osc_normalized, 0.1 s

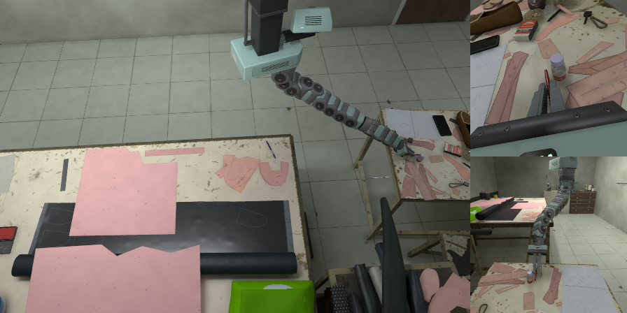R 809 -508 32, 73 -28 -63, -37 -93 0, 8. Base. Camera -538 -1180 1797, 16 49 -86, 95 -32 -1

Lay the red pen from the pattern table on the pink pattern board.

[-0.002, -0.005, 0.112, 0.000, 0.000, 0.000, 1.00, 0.000, 0.000, 0.000]
